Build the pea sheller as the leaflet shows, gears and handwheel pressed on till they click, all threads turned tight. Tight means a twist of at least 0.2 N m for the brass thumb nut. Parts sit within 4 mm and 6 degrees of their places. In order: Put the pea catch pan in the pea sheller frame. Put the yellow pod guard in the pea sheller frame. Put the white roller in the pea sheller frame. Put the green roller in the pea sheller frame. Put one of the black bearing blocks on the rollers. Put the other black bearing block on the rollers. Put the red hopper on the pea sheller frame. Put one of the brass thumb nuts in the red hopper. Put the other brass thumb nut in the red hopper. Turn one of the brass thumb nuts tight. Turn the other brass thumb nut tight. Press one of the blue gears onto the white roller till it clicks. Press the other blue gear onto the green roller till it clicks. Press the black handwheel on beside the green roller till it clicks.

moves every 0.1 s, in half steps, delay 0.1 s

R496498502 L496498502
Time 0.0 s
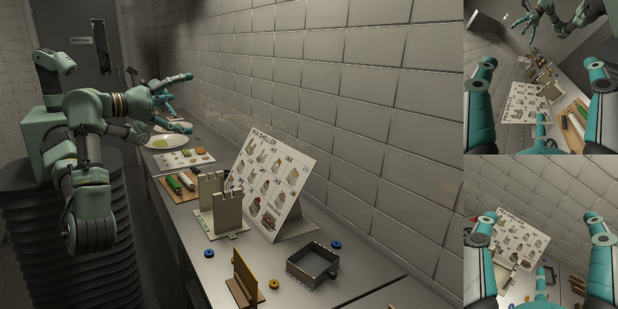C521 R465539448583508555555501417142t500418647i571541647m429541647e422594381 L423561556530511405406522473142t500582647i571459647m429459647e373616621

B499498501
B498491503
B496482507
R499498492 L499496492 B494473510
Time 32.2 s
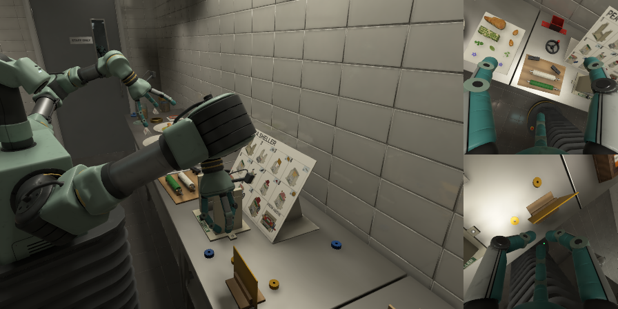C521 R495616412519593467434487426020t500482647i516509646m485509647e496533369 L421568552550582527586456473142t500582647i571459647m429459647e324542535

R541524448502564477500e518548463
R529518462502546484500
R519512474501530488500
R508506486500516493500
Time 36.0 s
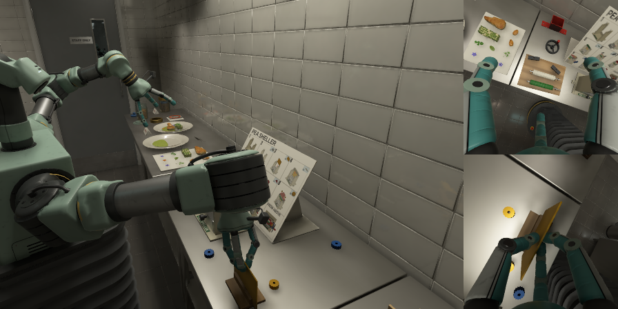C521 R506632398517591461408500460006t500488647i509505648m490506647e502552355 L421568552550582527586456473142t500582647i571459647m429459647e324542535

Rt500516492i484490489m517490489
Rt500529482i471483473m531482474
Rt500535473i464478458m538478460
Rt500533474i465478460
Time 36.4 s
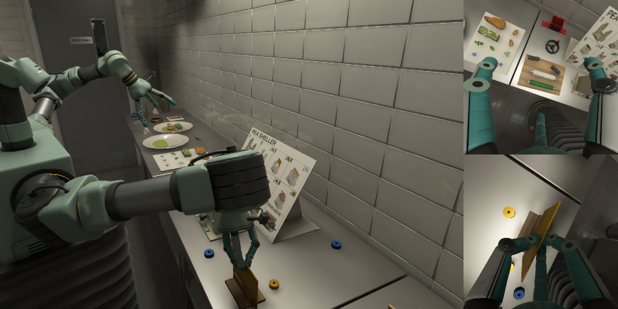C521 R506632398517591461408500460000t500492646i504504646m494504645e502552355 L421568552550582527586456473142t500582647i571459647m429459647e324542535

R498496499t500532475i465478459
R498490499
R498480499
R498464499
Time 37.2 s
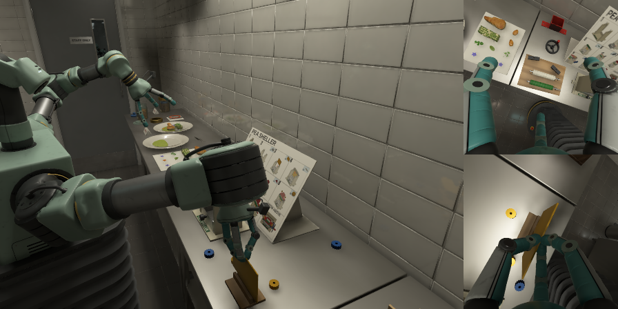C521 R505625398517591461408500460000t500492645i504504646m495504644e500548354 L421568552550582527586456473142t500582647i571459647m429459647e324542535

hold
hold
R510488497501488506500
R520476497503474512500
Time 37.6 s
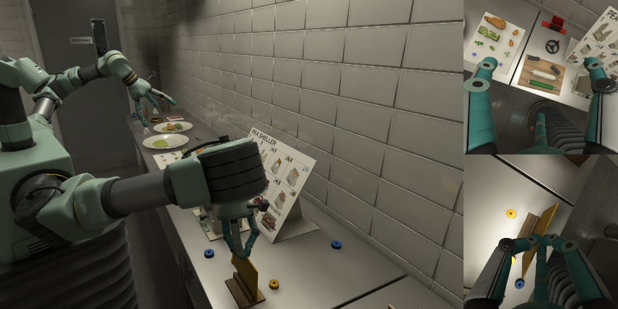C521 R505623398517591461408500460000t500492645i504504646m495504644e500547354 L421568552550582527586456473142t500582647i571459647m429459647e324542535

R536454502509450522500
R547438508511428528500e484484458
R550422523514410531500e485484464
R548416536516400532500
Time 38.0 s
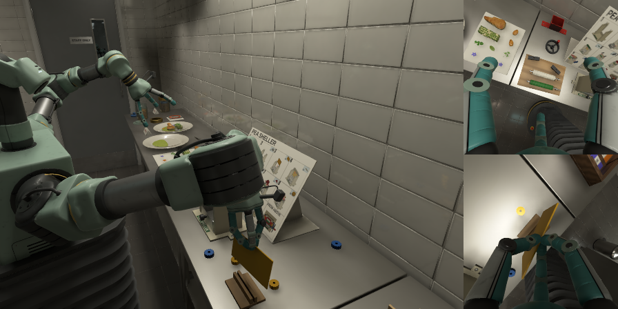C521 R512616399515595471427491433000t500492645i504504646m495504644e498544348 L421568552550582527586456473142t500582647i571459647m429459647e324542535

R539414554518394529500
R530416567519390524500
R518422579521388518500
R509428584520388513500
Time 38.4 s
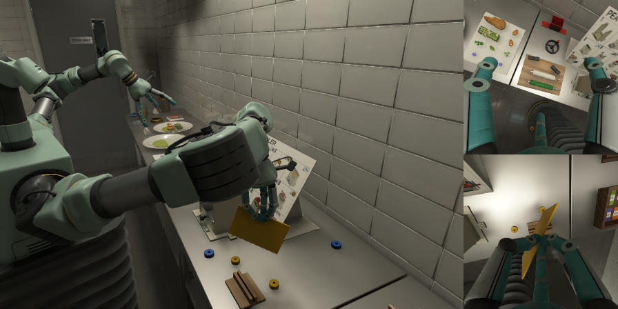C521 R519601409511599490483492402000t500492645i504504646m495504644e496540346 L421568552550582527586456473142t500582647i571459647m429459647e324542535

R501434588522390507500
R493440592525390504500
R486446595527390498500
R482454597529390492500
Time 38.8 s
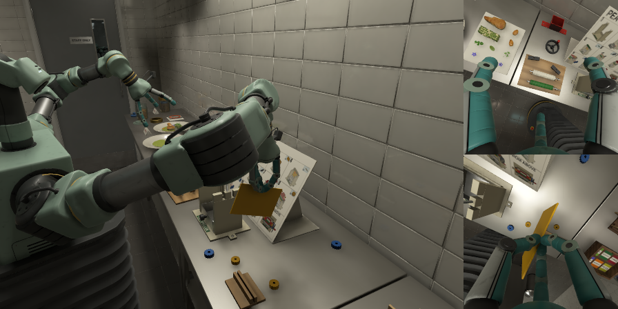C521 R519590426506599510548506413000t500492645i504504646m495504644e495537352 L421568552550582527586456473142t500582647i571459647m429459647e324542535

R477460598531392486500
R473468600530394483500
R466476602530398477500
R459484604529404474500
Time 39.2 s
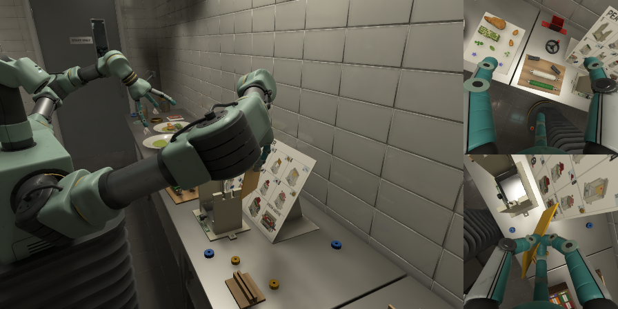C521 R515584445500595530592512462000t500492645i504504646m495504644e497537358 L421568552550582527586456473142t500582647i571459647m429459647e324542535

R451494608527422478500
R441504611520444483500e506510575
R437518608513468490500e502506584
R435526599
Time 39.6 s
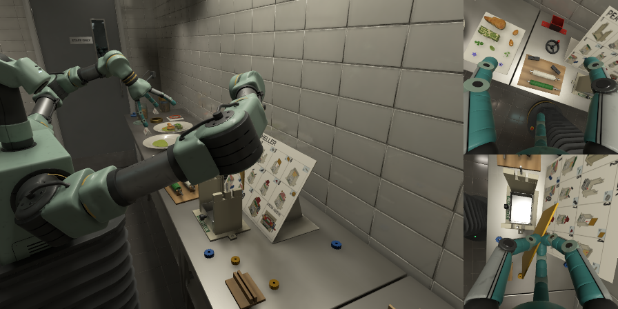C521 R506583465496590543600501507000t500492645i504504646m495504644e499540368 L421568552550582527586456473142t500582647i571459647m429459647e324542535

R443530580
R452530561
R467522538
R477516520
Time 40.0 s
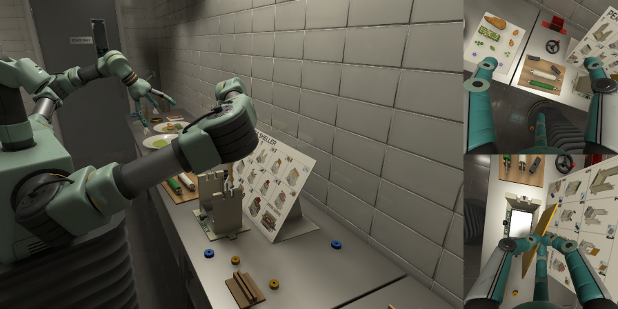C521 R496589479496590544599500511000t500492645i504504646m495504644e498540381 L420568552550582527586456473142t500582647i571459647m429459647e324542535

R490506507
hold
hold
hold
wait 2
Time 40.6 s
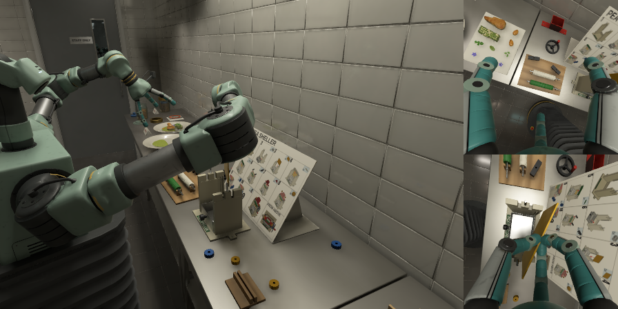C521 R494590481495590544599500511000t500492645i504504646m495504644e498541385 L420568552550582527586456473142t500582647i571459647m429459647e324542535

hold
R500498493
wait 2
R500496497
hold
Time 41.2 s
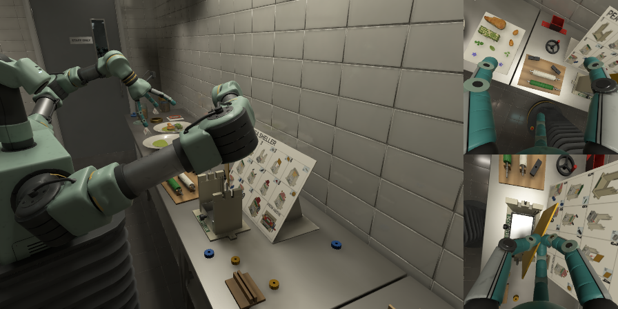C521 R495590481495590544599500511000t500492645i504504646m495504644e498541384 L420568552550582527586456473142t500582647i571459647m429459647e324542535

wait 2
R498500496
R497504498
R497510498
R500514497500498500500
R500518497500494500500
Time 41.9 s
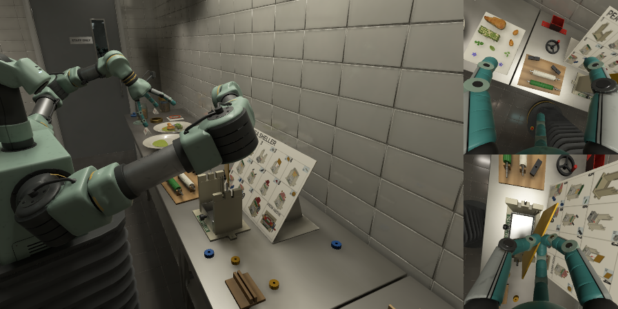C521 R494591481496590544599500511000t500492645i504504646m495504644e498542384 L420568552550582527586456473142t500582647i571459647m429459647e324542535

R504514498500484500500
R507508500500474500500
R509502502502466501500
R509500502502464501500
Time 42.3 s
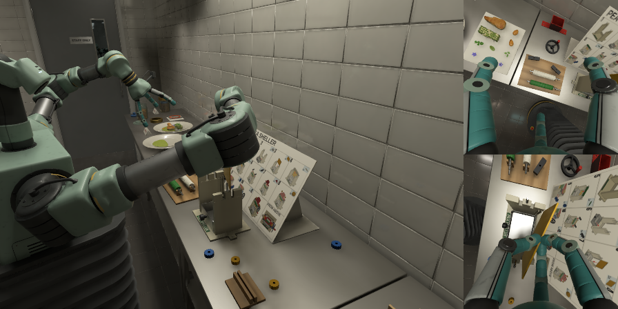C521 R495594481492590543598500519000t500492645i504504646m495504644e499544385 L420568552550582527586456473142t500582647i571459647m429459647e324542535

R509498502500470500500
R507498500500476500500
R503498500500486500500
R500498497
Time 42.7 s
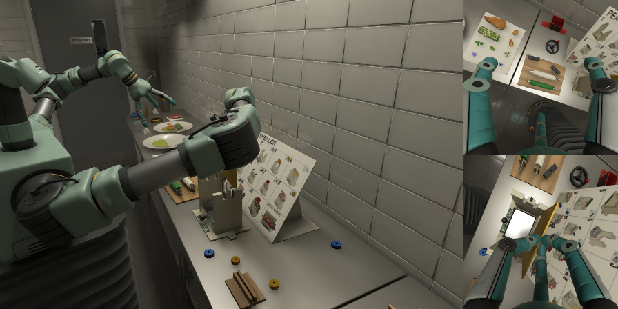C521 R496594482484590541593500537000t500492645i504504646m495504644e499546387 L421568552550582527586456473142t500582647i571459647m429459647e324542535

hold
hold
hold
R501498496
R501504496
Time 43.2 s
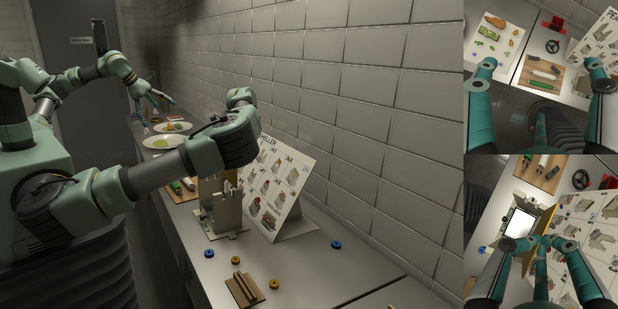C521 R496595482482590541592500540000t500492645i504504646m495504644e499547388 L420568552550582527586456473142t500582647i571459647m429459647e324542535

R501510496
R498514496
R498512496
R498508496
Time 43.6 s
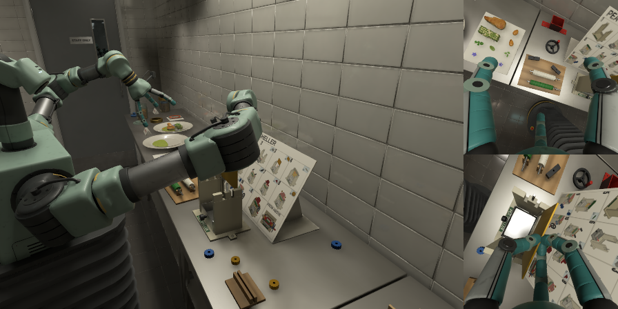C521 R496597482482590541592500540000t500492645i504504646m495504644e500548387 L421568552550582527586456473142t500582647i571459647m429459647e324542535

hold
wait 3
R501498496
R501506496
R501516496
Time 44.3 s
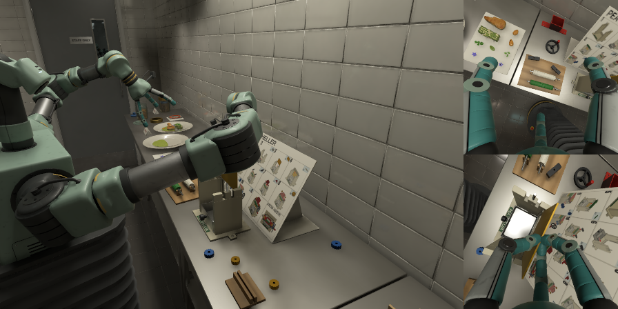C521 R497598482482590541592500540000t500492645i504504646m495504644e500549387 L420568552550582527586456473142t500582647i571459647m429459647e324542535

R500532497
R500546497
R500556497
R500560497
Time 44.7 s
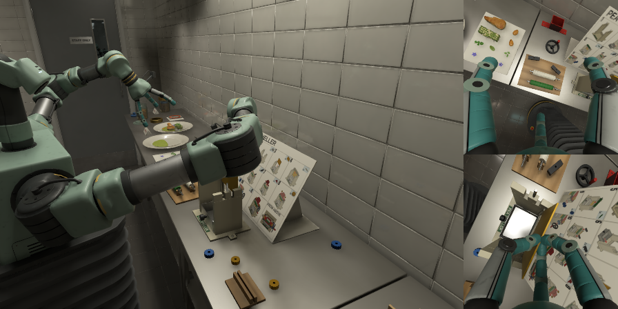C521 R497603482482590541592500540000t500492645i504504646m495504644e501551387 L420568552550582527586456473142t500582647i571459647m429459647e324542535

R500556497
R498550496
R498534496
R498522496
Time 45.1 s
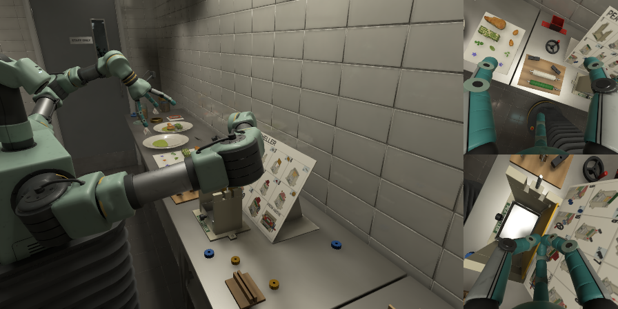C521 R497613482482590541592500540000t500492645i504504646m495504644e502557387 L420568552550582527586456473142t500582647i571459647m429459647e324542535

R500508497
hold
hold
Rt500525483i471482472m528482474
R500496497t500509495i489493492m511493493
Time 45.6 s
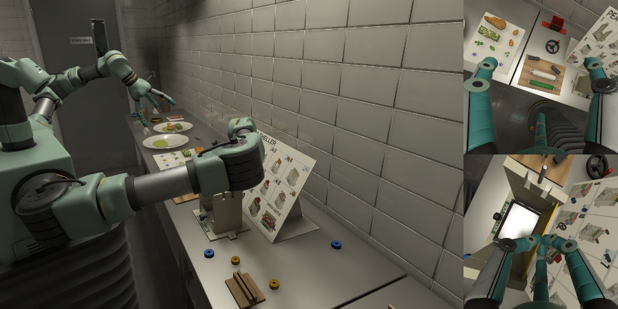C521 R497616482482590541592500540000t500492645i504504646m495504644e502559387 L420568552550582527586456473142t500582647i571459647m429459647e324542535

Rt500499500i501500500m499500500
R501494496t500498500i501501500m498501500
R500490493t500498500i502501500m498501500
R502482491t500497499i503501499m497501499
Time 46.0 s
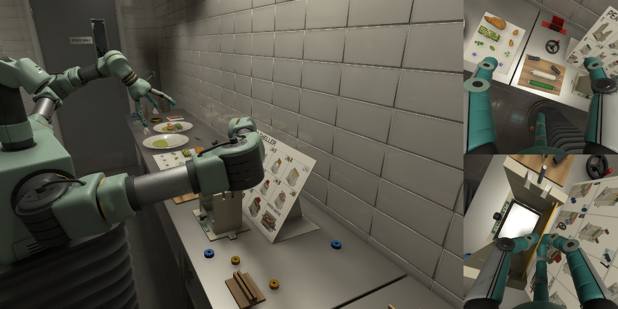C521 R497616482482590540592500540004t500488646i507505647m493506645e502559387 L421568552550582527586456473142t500582647i571459647m429459647e324542535

R503466482t500488500i512506500m489505501
R506448475500504500500t500479500i519510500m482509501
R513424462498516503500t500477501i523512501m478512502
R518406453498530506500t500485500e492444461
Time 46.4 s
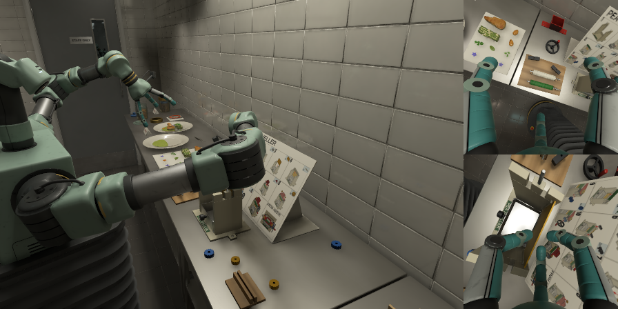C521 R498610479483590541592500538034t500472646i520512646m480512646e502556385 L421568552550582527586456473142t500582647i571459647m429459647e324542535

R521392446496548509500m490505500
R522390444493562512500
R522404447495564514500
R522426451496556512500
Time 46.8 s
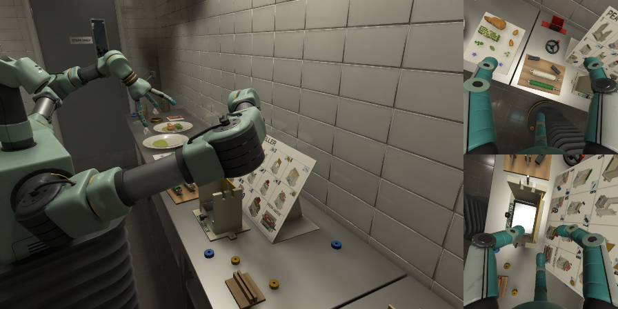C521 R502592470490590542599507509060t500461646i533519647m467519646e501545376 L420568552550582527586456473142t500582647i571459647m429459647e324542535

R517456460498540509500
R513478472498526506500
R506492485500514503500
hold
